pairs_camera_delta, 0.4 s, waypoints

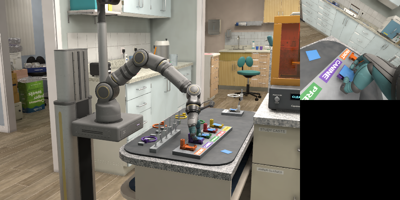R 203 166 1409, 25 97 5, -48 17 -86, 16, tips 14 18 91, 14 57 92, 5 37 60. Base. Camera 481, -1 -98 -19

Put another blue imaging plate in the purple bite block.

position x=-1 y=+3 z=+1 rotation rx=-0.1 ry=-0.1 rz=-0.2 grip=-1 thumb thumb_x=+0 thumb_y=+0 thumb_z=+0 index index_x=+0 index_y=-2 index_z=+0 middle middle_x=+0 middle_y=+0 middle_z=+0 | base forward=+0 left=+0 turn_left=+0.0
